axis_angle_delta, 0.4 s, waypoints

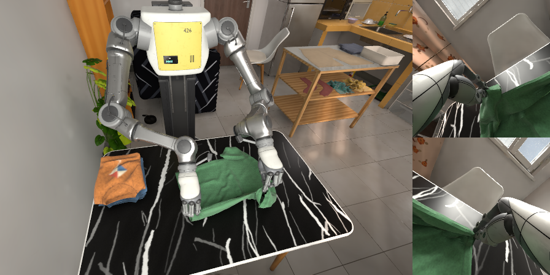R 764 -49 795, 24 -2 -97, 97 -10 24, 0, tips 18 45 134, 26 55 136, 4 52 134, -11 51 131. L 749 226 848, 27 1 -96, -96 -5 -27, 0, tips 20 -55 131, 29 -62 138, 5 -43 129, -11 -50 131. Base. Camera 1094 -113 1461, -71 20 -67, 23 97 4

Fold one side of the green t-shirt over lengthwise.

right position: -0.7 -0.4 -0.3; rotation: -0.01 -0.63 0.78 7.2; gripper: 0.0; thumb: 0.6 4.3 -2.6; index: -0.9 -2.7 -1.5; middle: 0.1 -1.2 -0.7; ring: 0.0 0.0 0.0
left position: -3.5 -0.4 -0.2; rotation: -0.07 -1.00 0.03 0.2; thumb: 0.4 -3.1 -2.2; index: -1.0 3.3 -1.6; middle: 0.1 0.1 0.0; ring: 0.0 -0.2 0.0
base: 0.0 0.0 0.0
